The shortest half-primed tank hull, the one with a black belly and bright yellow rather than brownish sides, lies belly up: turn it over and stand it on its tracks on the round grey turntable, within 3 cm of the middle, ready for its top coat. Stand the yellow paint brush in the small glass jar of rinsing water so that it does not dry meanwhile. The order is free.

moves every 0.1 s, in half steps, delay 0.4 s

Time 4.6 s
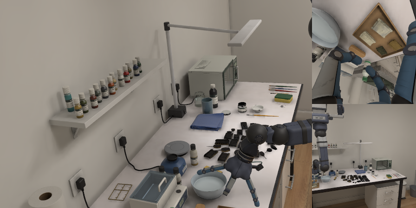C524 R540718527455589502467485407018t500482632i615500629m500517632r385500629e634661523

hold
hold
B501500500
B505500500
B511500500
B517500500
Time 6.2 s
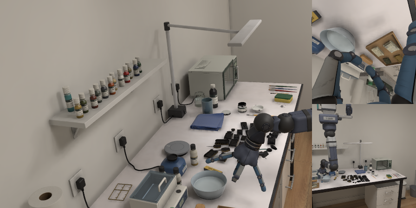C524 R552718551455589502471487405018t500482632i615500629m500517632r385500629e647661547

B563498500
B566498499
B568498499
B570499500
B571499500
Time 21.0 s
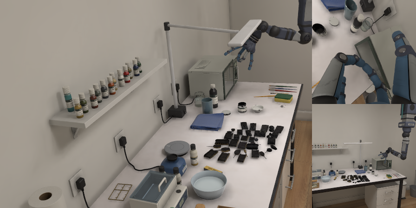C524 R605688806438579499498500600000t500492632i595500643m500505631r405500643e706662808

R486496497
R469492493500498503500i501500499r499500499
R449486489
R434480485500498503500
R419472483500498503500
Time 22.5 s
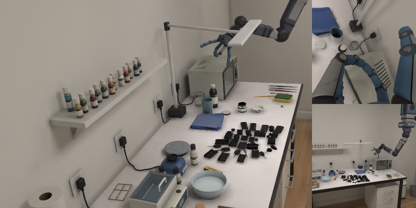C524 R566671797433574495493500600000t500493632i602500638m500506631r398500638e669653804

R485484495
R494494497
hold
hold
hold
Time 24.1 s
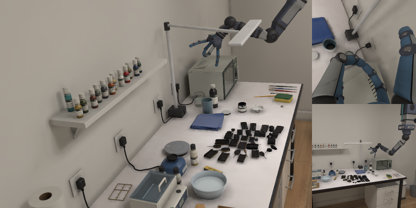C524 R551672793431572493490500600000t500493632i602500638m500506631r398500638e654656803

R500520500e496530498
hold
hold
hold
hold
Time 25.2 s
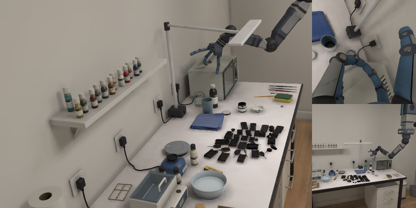C524 R551682793431572493490500600000t500493632i602500638m500506631r398500638e654667803

R592534497498502489500
R599532498498500489500
R602528499498500489500
R602524499499502487500
R600520503499502487500
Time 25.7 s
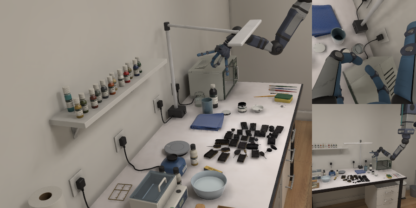C524 R568689793436576493491502600017t500483632i614500629m500516632r386500630e667676804

R599520504498502486500
R597524505499502484500
R587534506498504483500
R579548509498508480500
R569562510500510476500
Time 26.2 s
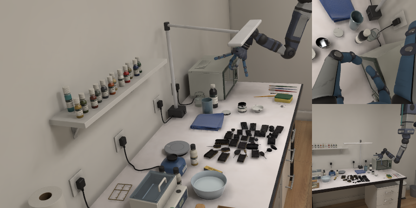C524 R596696793444582492493505600018t500483632i615500629m500517632r385500629e687683805

R565574511501510475500
R560580512500512473500
R562582514498512472500
R555582515500512470500
R549584515501514466500
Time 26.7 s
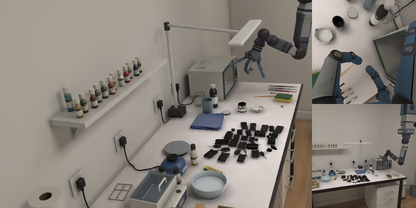C524 R616707795457590494499506600018t500483632i615500629m500517632r385500629e699685807

R538576514501514466500
R528566512501512469500
R519548509502508476500
R513530505502504485500
R506514503500502492500
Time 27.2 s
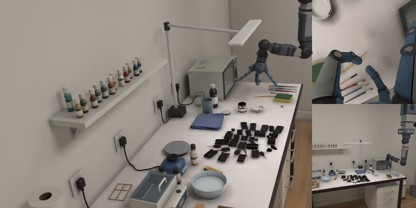C524 R633729799483599498512505599018t500483632i615500629m500517632r385500629e707686808

hold
hold
hold
R497506500
R494516500
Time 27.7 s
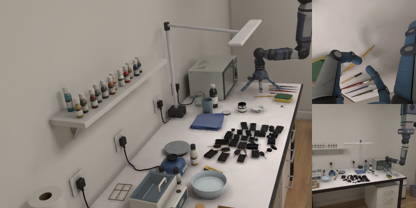C524 R638741801503600499520500598018t500483632i615500629m500517632r385500629e703686808

R490524498
R489530500
R492530500
R497526500
R500522500
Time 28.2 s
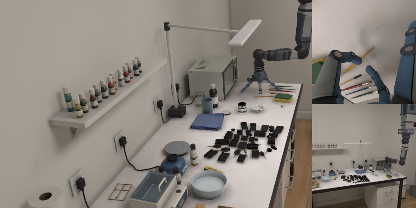C524 R637743801503600499520500598018t500483632i615500629m500517632r385500629e702685808

R499518501
R499512499
R499508499
Rt500499501i499500501
Rt500499502m501501502r499500499
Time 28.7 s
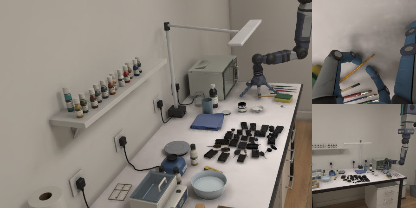C524 R636751801503600499520500598018t500483632i615500629m500517632r385500629e701685808

Rt500498502
Rt500498503m501502503r499500499
Rt500499502i500500499m501501502r501500500
Rt500503502m501497502
Rt500503501
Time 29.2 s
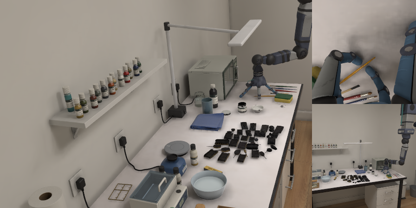C524 R635751801502600499520500598017t500484631i615500629m500516631r385500629e700685808

R503508500t500504501i501500499m500496501
Rt500504501m500496501
Rt500504501m500496501
Rt500504501m500496501
Rt500504501m500496501
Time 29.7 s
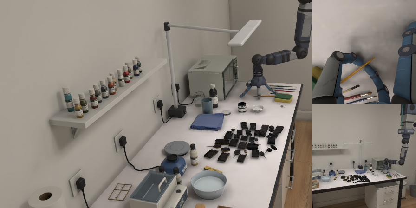C524 R635751801502600499520500598010t500487632i613500631m500513632r387500630e700685808

Rt500499500m500499500
Rt500502498i499500501m500494496r501500501
Rt500506495i496500503m500489492r504500504
Rt500507494i492500506m500489491r508500506
Rt500508495i491500508m500489492r509500507
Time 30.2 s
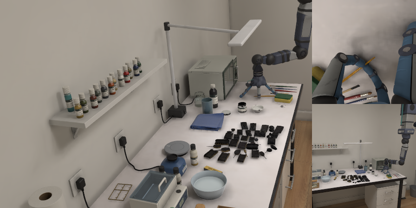C524 R635751801502600499520500598000t500493632i613500630m500509632r387500630e700685808

Rt500507496i490500508m500490493r507500506
Rt500503499i491500507m500495497r506500505
Rt500501500i493500506m500498499
Ri494500504r507500506
R506508500i495500504r506500505
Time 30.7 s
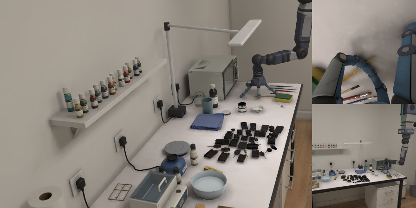C524 R635751801502600499520500598000t500494630i612500632m500507630r386500630e701685808

R506500500i496500503r505500504
R506492500
R504486502
R503482500
R501476499m499496497r499500499
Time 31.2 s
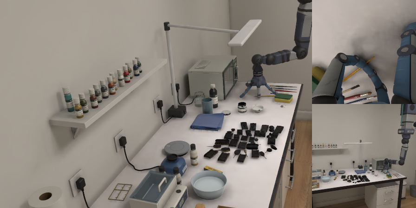C524 R635751801502600499520500598000t500494631i611500632m500507631r388500631e700685808

R500470500t500503498i502500499m499494496r499500499
R500470500i501500499r499500500
R500474500t500504497i500499500m499493495r501500500
R500486500i498500501r501500501
Ri495500503r504500503
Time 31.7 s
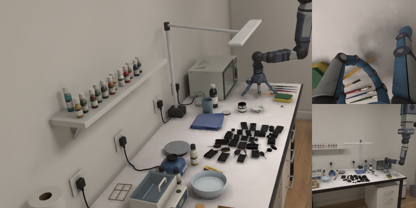C524 R636746801502600499520500598000t500494631i604500638m500507631r396500638e701685808

Rr507500504
Ri494500503r503500502
R500498500i494500503r501500501
R497488497500498506500i494500503r503500501
R493476495499496514500i494500503r501500500
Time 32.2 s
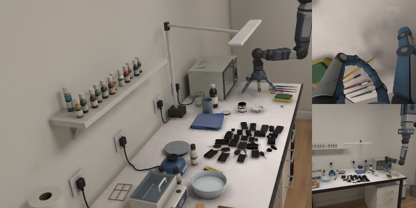C524 R636741801503600499520500598000t500494631i600500640m500507631r399500640e700685808

R490458493498492521500i495500502r499500499
R485440489499490528500
R474426486500488533500
R462418486499486534500
R448416485499486531500
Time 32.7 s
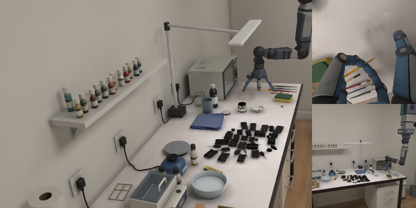C524 R635737800496600499518502598000t500494631i592500644m500507632r404500643e702685808

R441418486499488528500
R438420486500488527500
R440424488502488526500
R433434489502490523500
R424446491502492520500
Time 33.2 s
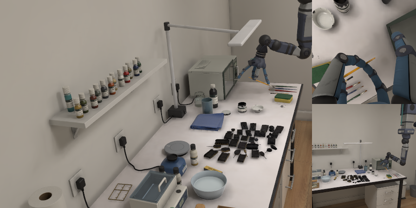C524 R622714796465593495503507600000t500494631i590500645m500507631r404500643e703686808

R414462492501496516500
R407474493499498514500
R401480496501498513500
R401482499501498513500
R400478500501498513500
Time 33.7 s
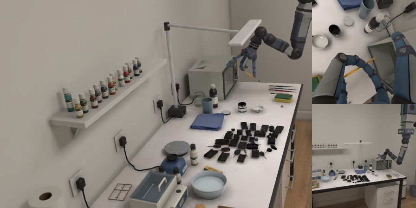C524 R602697793448585493494505600000t500494631i590500645m500507632r403500643e688683806

R401476502501498513500
R401472504502500514500
R405470503504500513500
R415470505502500511500
R430472504501500510500
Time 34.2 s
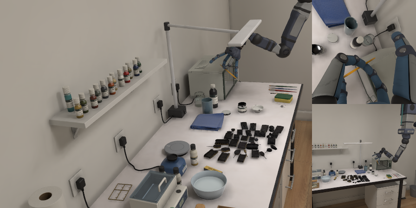C524 R577692792439579492491503600000t500494631i590500645m500507632r403500643e673678804

R455482504501500507500
R472488502
R487494501
R496498501
hold
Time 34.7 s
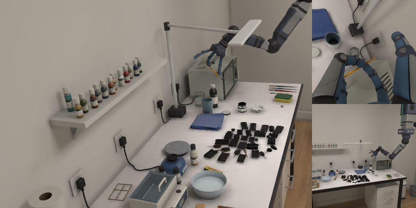C524 R554684793432573493491501600000t500494631i590500645m500507632r403500643e657669803

hold
R489504500500500506500
R474508502500500508500
R457514501499500514500
R441518500498500521500
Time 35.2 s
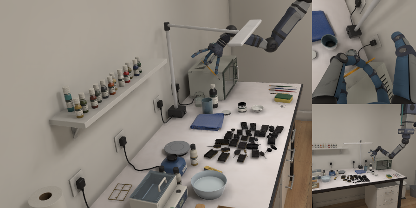C524 R552683793431572493491500600000t500494631i590500645m500507632r403500643e654667803

R432522500498500524500
R428522501497500527500
R431526501499500525500
R441528500498500521500
R459530500498500515500
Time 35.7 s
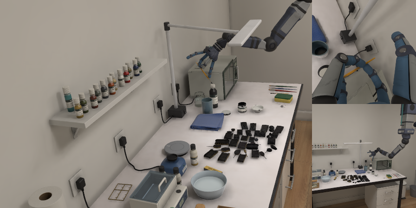C524 R540686793423563493491500600000t500494631i590500645m500507632r403500643e653666804

R477534502498498510500
R490538501
R499538501501500501500
R507532499
R516524499500500497500
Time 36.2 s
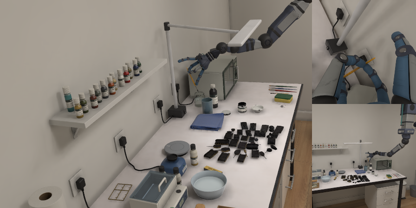C524 R525695794412548491490501600000t500494632i590500645m500507632r403500643e646660804

R526516498
R534508499502500496500
R538504497500500494500
R537502499500500494500
R535504497500500494500
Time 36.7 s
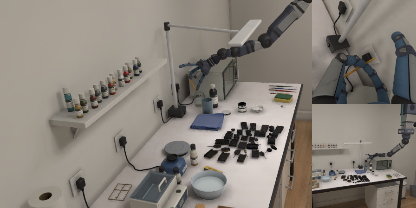C524 R526702794413548491490500600000t500494632i590500645m500507632r403500643e646660804

R533506497500500492500
R521514499500500489500
R510522499501500486500
R501528499502500485500
R494530497502500482500
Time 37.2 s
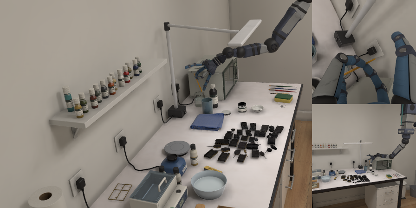C524 R537703793415552492490500600000t500494632i590500645m500508632r403500643e656668804

R492530500502500485500
R492528500502500487500
R496526501500500489500
R494520500500500492500
R497514500
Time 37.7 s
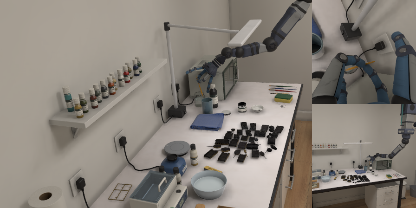C524 R538710793423564493490500600000t500493632i590500645m500508632r403500643e654667804

R501512499500500497500
hold
hold
Rm497492495
R503506500
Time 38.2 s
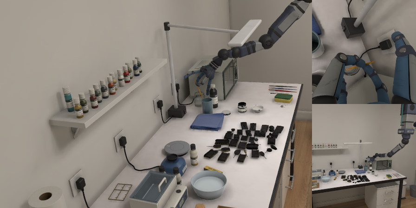C524 R536715793428569493490500600000t500493632i590500645m501508632r403500643e648661803

hold
hold
Rt500503498m498494496r497500498
Rt500501499m499498499r499500499
Rt500499500m500501500r499500500
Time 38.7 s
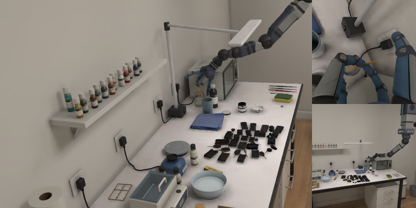C524 R536716793428569493491500600000t500493632i590500645m500508632r403500643e647661803

hold
Rt500499500m500501500
R500498500500500500500t500496500i508500496m500503500r493500496
R500498500t500493500i514500493m500507500r489500493
Rt500490501i514500492m500510501r492500494
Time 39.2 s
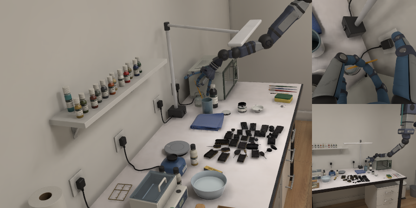C524 R537717793428569493491500600000t500493632i590500645m500508632r405500644e647661803

Ri513500491r490500492
Ri512500491
Rr492500494
Ri505500496
Ri502500498
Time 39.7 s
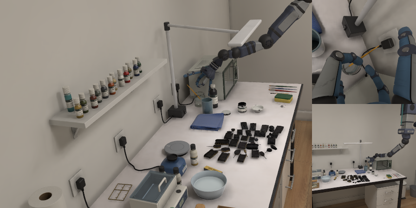C524 R537716793428569493491500600016t500484632i603500638m500516632r395500637e648661803

R504494499r499500499
R510486499i501500499r498500498
R518478499500500497500
R525466501
R531450501
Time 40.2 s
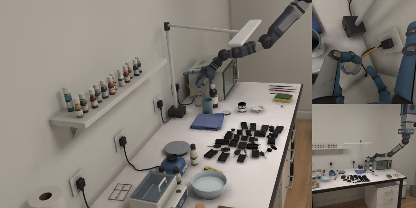C524 R537716793428569493491500600022t500481633i614500630m500519633r387500631e648661803

R537440502500500497500r497500497
R537428502
R537420502500500497500
R535424503
R530434503500500497500
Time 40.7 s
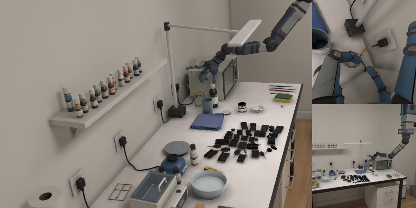C524 R544706793429570493491500600022t500481633i614500629m500519633r387500631e654667804

R521452502
R513466502
hold
R500494500
hold
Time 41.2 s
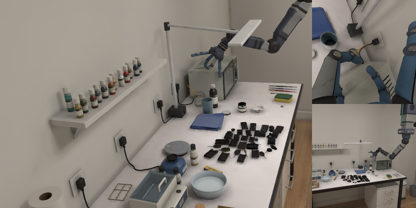C524 R553686794431572493490500600022t500481633i614500629m500519633r387500631e657669804

R500500500
hold
Rt500505504i497500502m500493501r496500497
Rt500508507i486500510m500513506r507500505
Rt500515498i485500511m500514506r511500508
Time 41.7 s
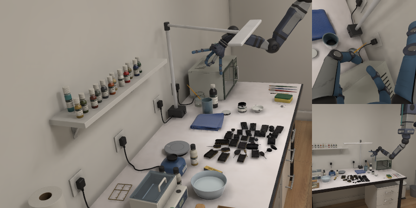C524 R554684794431572493490500600022t500481633i614500629m500519633r387500631e657669804

Rt500521486i484500510m500515506r515500511
Rt500521485i484500509m500515505r516500510
Rt500519483i483500508m500516504r516500509
Rt500516484i483500507m500516503r517500508
Rt500515483i482500506m500516502r517500507
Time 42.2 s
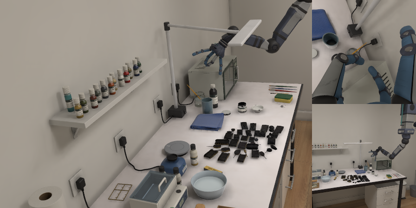C524 R554684794431572493491500600016t500498632i600500640m500530639r396500638e657669804

Rt500512485i482500505m500517501r518500506
Ri482500504m500517500r518500505
Ri482500503m500517499r518500504
Ri482500502m500517498r518500503
Ri482500501m500517497r518500502
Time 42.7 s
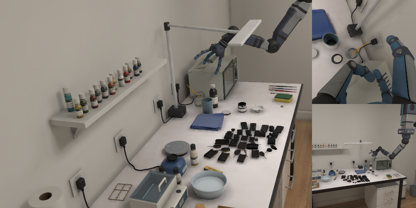C524 R554684794431572493491500600013t500525606i573500650m500554645r422500650e657669804

Ri482500499m500517496r518500501
R504502499506494500500i484500499m500516495r515500500
R511506498513488502500t500499498i487500498m500513496r511500499
R521510497520480504500t500499497i491500498m500510497r507500498
R530512497528470507500i494500498m500507498r506500498
